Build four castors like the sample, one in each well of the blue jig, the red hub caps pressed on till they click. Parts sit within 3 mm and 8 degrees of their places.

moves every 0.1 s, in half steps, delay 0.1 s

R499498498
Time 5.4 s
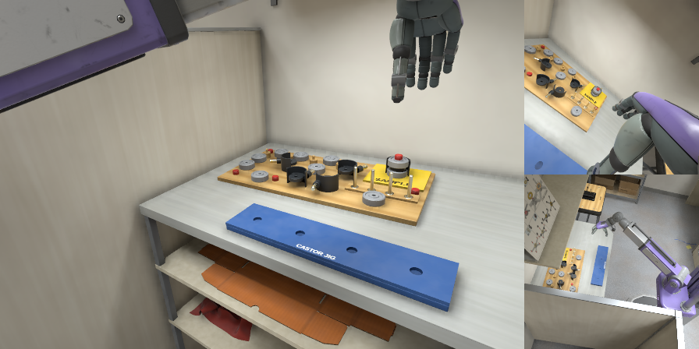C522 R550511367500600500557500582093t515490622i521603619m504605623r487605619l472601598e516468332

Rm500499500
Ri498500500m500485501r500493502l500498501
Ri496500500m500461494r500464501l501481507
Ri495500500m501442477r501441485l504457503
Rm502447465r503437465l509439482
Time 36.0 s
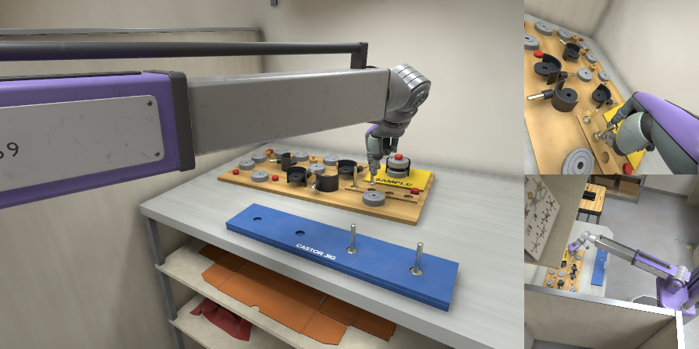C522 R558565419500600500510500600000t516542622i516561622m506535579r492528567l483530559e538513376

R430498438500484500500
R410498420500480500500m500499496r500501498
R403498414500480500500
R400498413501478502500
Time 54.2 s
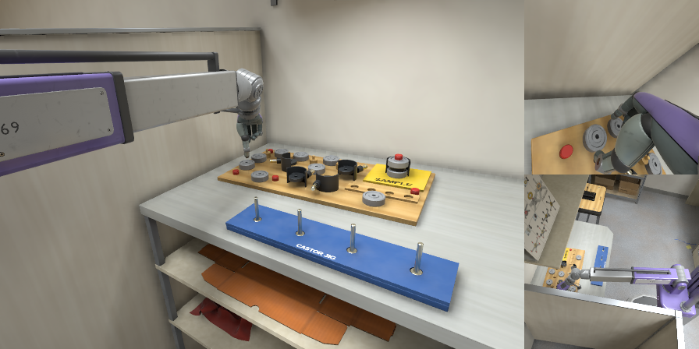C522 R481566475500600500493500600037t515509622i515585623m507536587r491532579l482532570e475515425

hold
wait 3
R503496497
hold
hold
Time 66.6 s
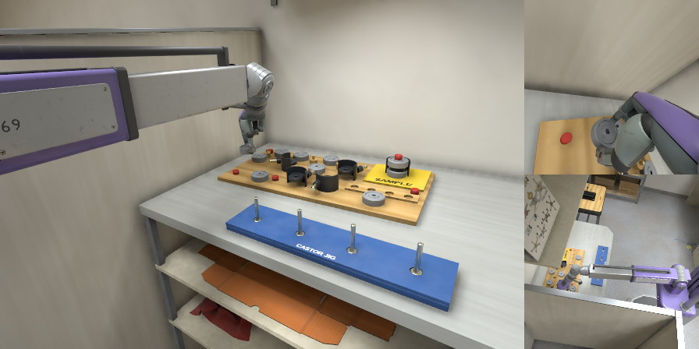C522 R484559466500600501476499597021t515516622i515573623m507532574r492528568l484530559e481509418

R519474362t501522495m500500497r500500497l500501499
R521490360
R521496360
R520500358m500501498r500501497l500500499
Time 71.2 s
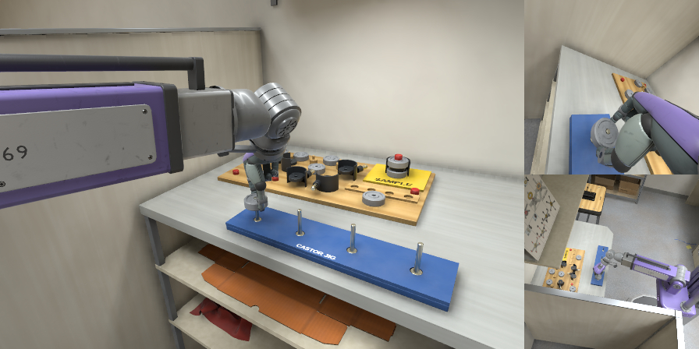C522 R490569394500600500476500597022t515516622i515573623m507533570r492529564l483531556e482518352

R501532498t501517497i502483497
R501522498t501506499i501494499
R500510500t500499500i500501500r500500501
Rr500500501
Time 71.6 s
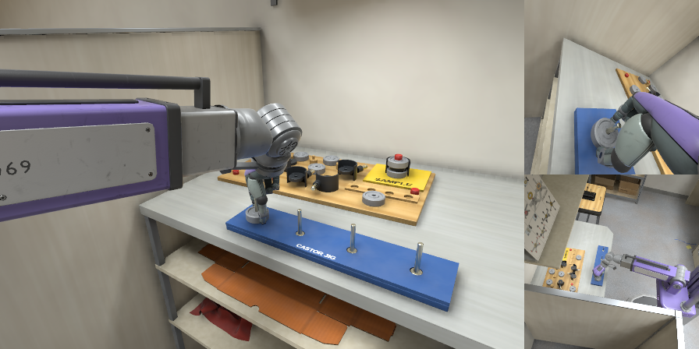C522 R490575394500600500476500597023t515516622i515574623m507533570r493529564l483531556e482522352

Rt500499500i500501500r500500499
Rr500500499
Rt500497500i500502500
Rt500494500i500508500m500500505r500500503l500500503
Rt500491500i500511500m500501510r499500503l500500508
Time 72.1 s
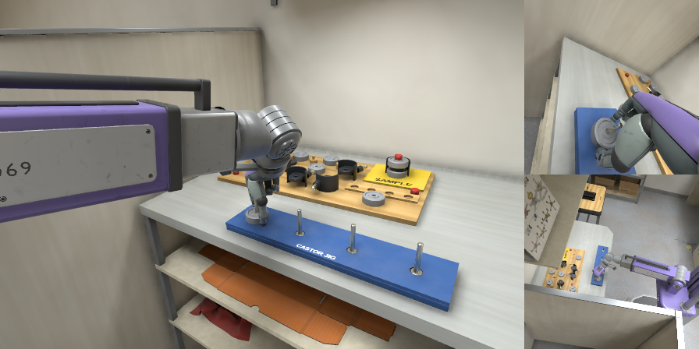C522 R490576394500600500476500597029t515512622i515578623m507533571r493529565l483531557e482522352

Rt500495500i500508500m500501511r499501509l500500506
R499494498t500499500m499502510l500501509
R499480498t500503500m499503508
R499460498r500501503l500501505
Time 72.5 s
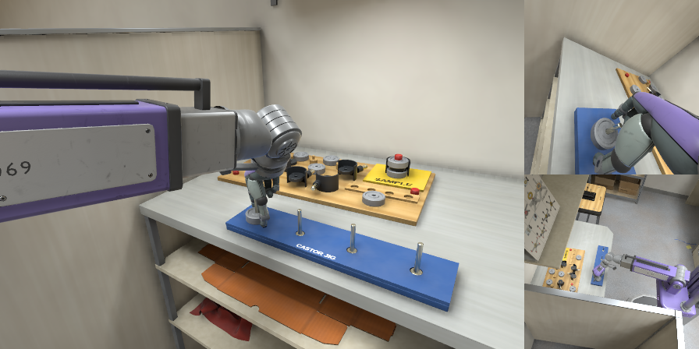C522 R490575394500600500476500597038t514507622i515586623m507534582r492530573l482531565e482522352

R500438500r500501503l500502504
R500426508500502500500r500501503l500501502
R501440533500506500500l500501502
R501464564500512500500m500500501l500500502
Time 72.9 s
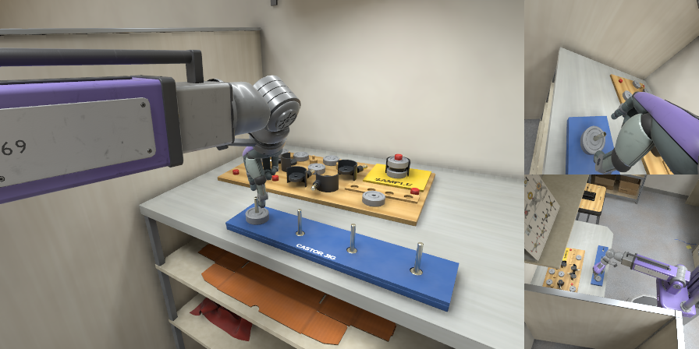C522 R490562397500600500478500598037t515509622i515586623m506536586r492531577l482532569e481510354

R502486601500518500500
R503496626500522500500
R504506638502524499500
R502514640502524499500
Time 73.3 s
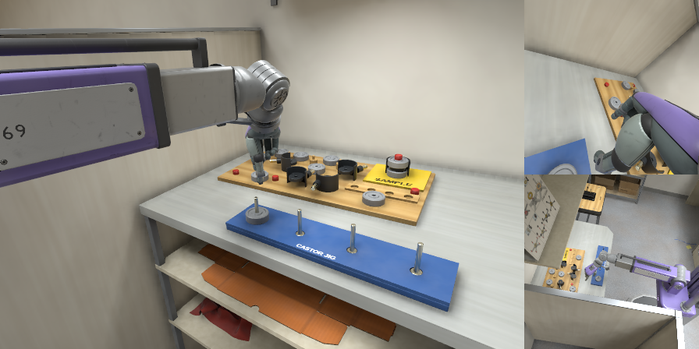C522 R491560417500600499490501599037t514509622i515586623m506536587r492531578l482532570e481509368

R503518634502524499500
R502520624502522499500
R501518597502518499500
R501516572502512499500
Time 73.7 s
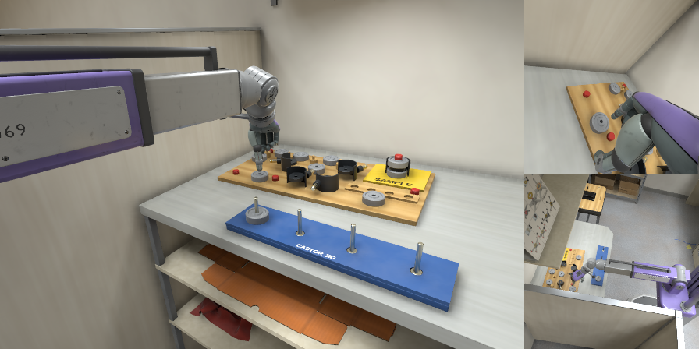C522 R492565445500600499507501600037t514509622i515586623m506536587r492531578l482532570e479513397

R501510541502508499500
R501506518
hold
hold
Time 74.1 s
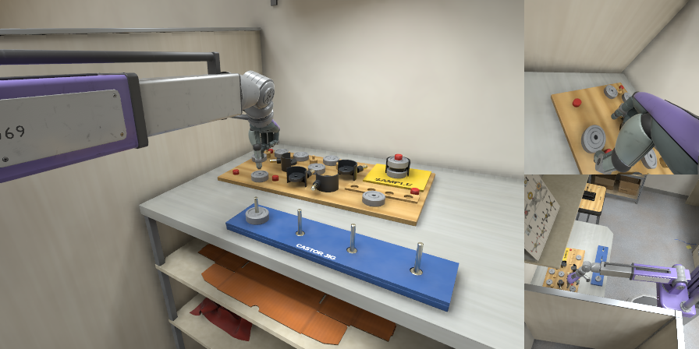C522 R492566451500600500510500599037t514509622i515586623m506536587r492531578l482532570e479514402

hold
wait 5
R499502498
R499508498
R499520496
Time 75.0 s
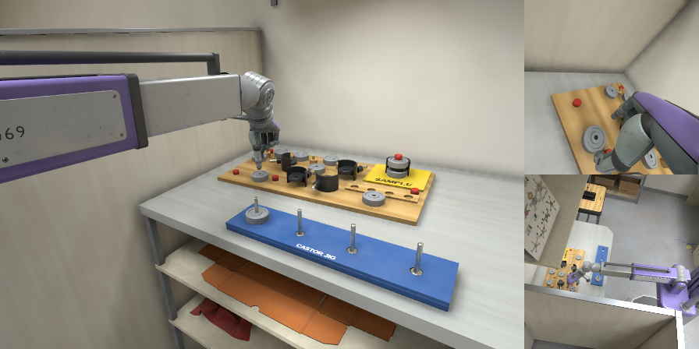C522 R492567451500600500510500599037t514509622i515586623m506536587r492531578l482532570e479515402

R499532496
R499538496
R499538498i500497500
R499528498t500503500i500494500
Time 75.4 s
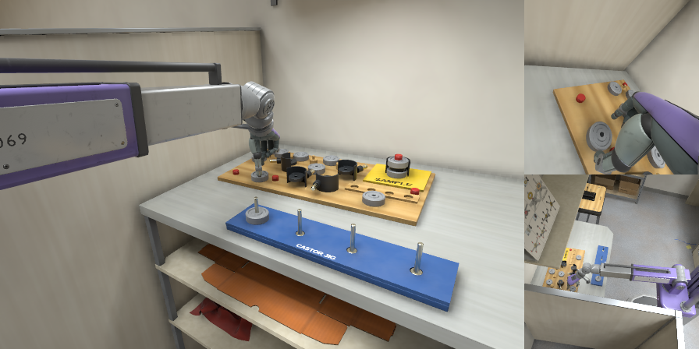C522 R491573451500600500510500599037t514509622i515586623m506536587r492531578l482532570e479520402

R499516498i500496500
Rt500503500i500495500
Rt500502500i500493500
Rt500502500i500493500
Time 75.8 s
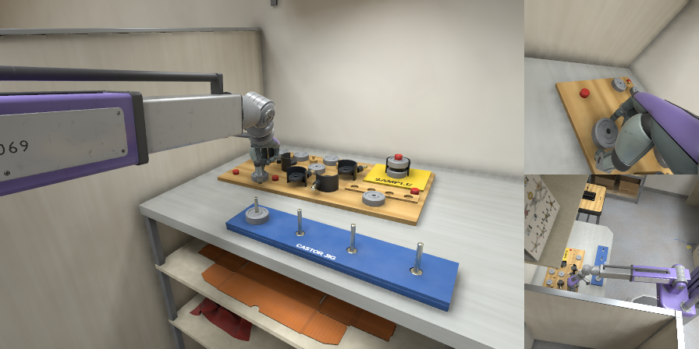C522 R491577451500600500510500599031t514512622i515580623m506536587r492531578l482532570e479524402

Rt501503500i500494500
Rt501503500i500496500
Rt501500500i500500501
Rt500508499i501492500m500500498r500500498l501500499
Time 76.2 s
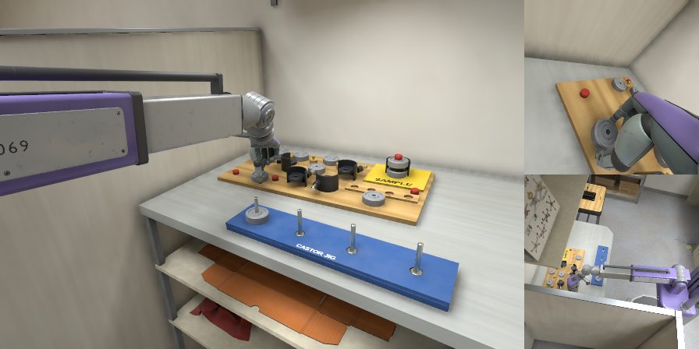C522 R491577451500600500510500599026t515514622i515575623m506536587r492531578l482532570e479524402

Rt501516497i502484498m500498496r500499496l502499497
Rt501521495i503478496m500498496l502499496
Rt501521495i502480496m500498496r500499496l502499496
Rt501525494i502477495m500498496r500499496l502499496
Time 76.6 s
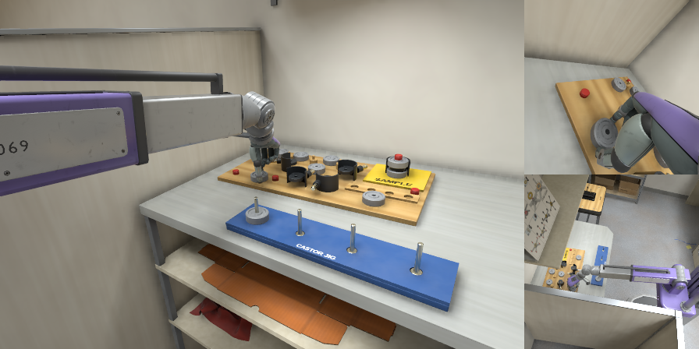C522 R491577451500600500510500599023t515515622i516573623m506535584r492530575l483531568e479524402

R501488498m501498496r500499496l501499496
R501472496m501499496r500499496l501499496
R505444480t502524494m500499496r500499496l501500497
R515416455m500499496r500499496l501500497
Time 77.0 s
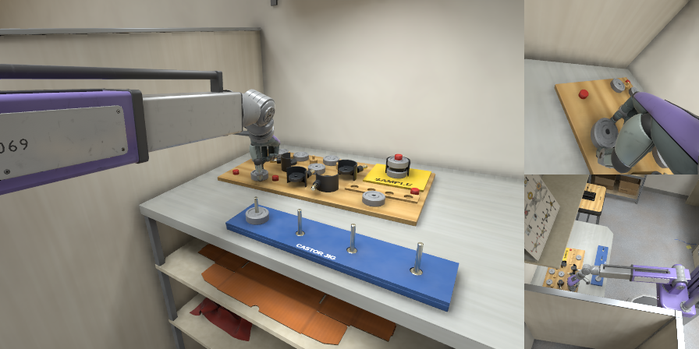C522 R491574451500600500510500599022t514516622i515573623m507533579r492529571l484530562e479519401

R529408422m500499496r500499496
R538424393i503476495m500499496r500499496l500500498
R545450372
R548476361m500500497r499500497l500501499
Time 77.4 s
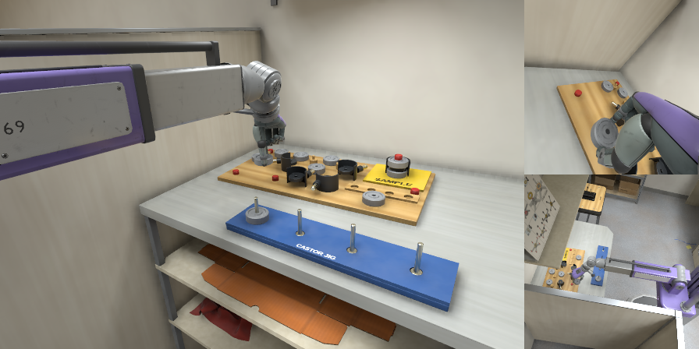C522 R497558434500600500510500599021t514516622i515573623m507531574r492528567l484530559e483507383

R548492361
R548498361
R547498365m500501498r500501497l500501499
R546500372
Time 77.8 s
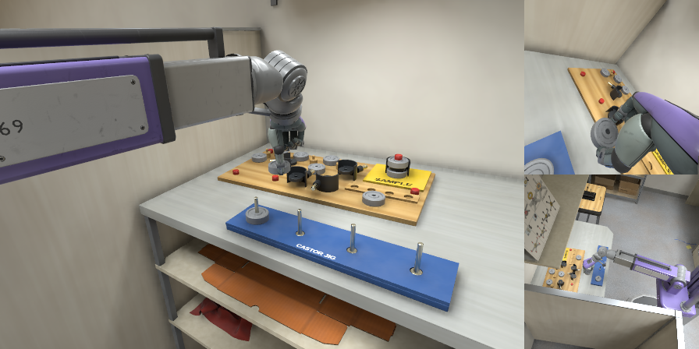C522 R507556406500600501510499599021t514516622i514573623m507532572r492528566l483530557e490506358

R539500390
R531500413
R519500441
R512500468
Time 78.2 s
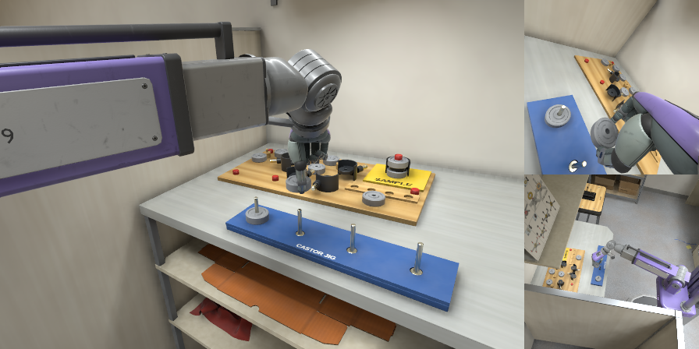C522 R514556386500600501510499599021t514516622i514573623m507532570r492529564l483531556e494506343

R504500484
hold
hold
R500498500
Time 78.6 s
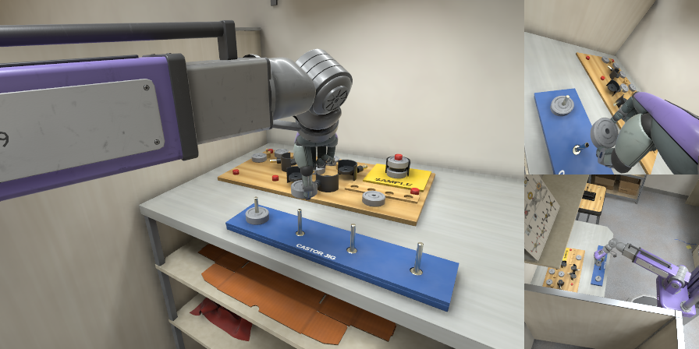C522 R515556383500600500510500599021t514516622i514573623m507532570r492529564l483531556e495506341

hold
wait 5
R495506491
R491514482
R487518476
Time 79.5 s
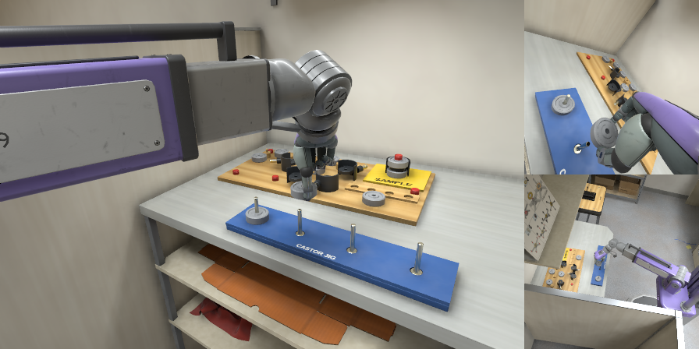C522 R514557382500600500510500599021t514516622i514573623m507532570r492529564l483531556e494506341

R486518477
R489516482
R494512491
R499508496
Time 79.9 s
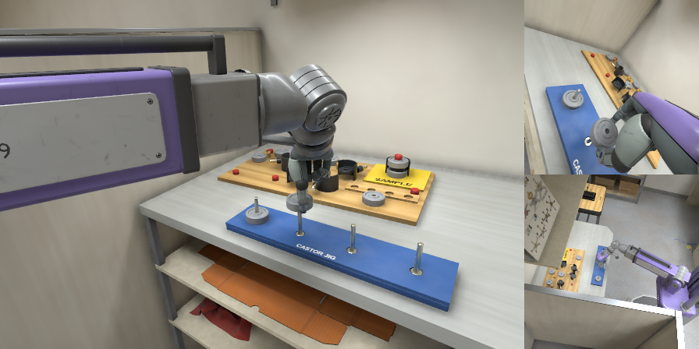C522 R512561378500600500510500599021t514516622i514573623m507532570r492529564l483531556e492510337

R499506498
R499506498
R500506500
R500504500
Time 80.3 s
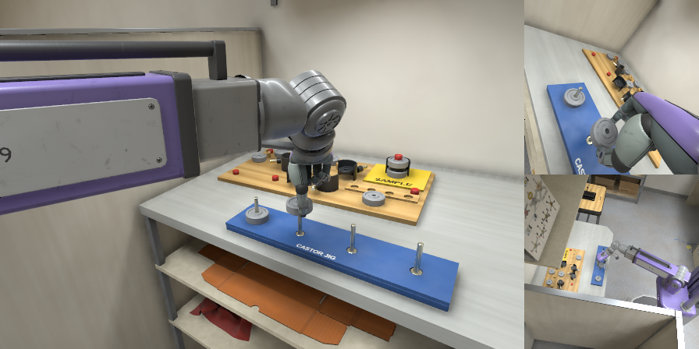C522 R512563378500600500510500599021t514516622i514573623m507532570r492529564l483531556e492511337

hold
hold
Rt501523495i504476495l501500501
hold
R499500498
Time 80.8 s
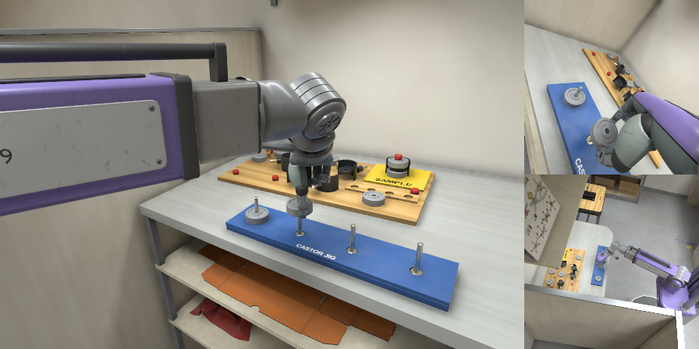C522 R512563378500600500510500599021t514516622i515573623m507532570r492529564l483531556e492511337

R499504498
R499510498
R499520498
R500530500
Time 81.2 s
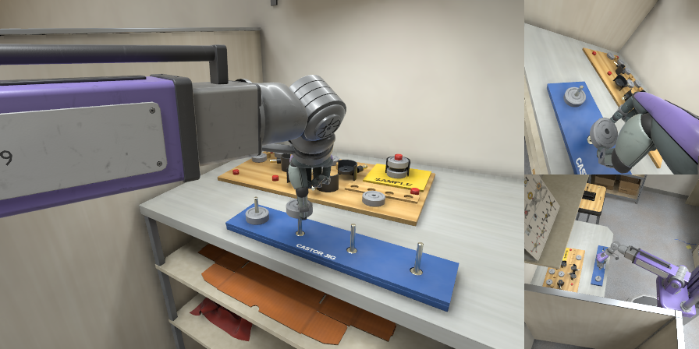C522 R512565378500600500510500599021t513516622i516572623m507532570r492529564l483531556e492513337

R500538500
R500538500
R499536498
R499526498t501512498i501488498
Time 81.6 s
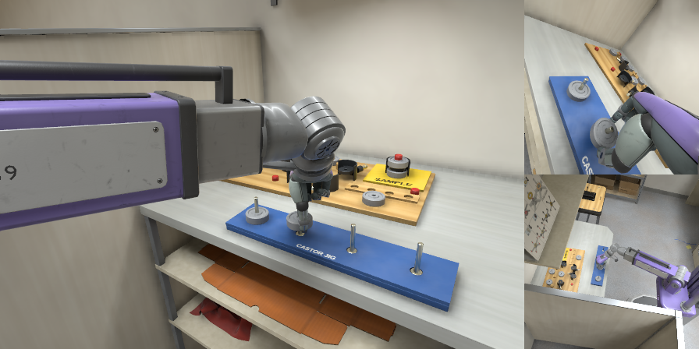C522 R512572378500600500510500599021t513516622i516572623m507532570r492529564l483531556e492520337

R499516498t501500500i500499500r499500500l500500499
R499506498t500499500i500501500r499500500l500500499
Rt500499500r501500500l500500501
Rt500499500i501500500r501500500l500500501
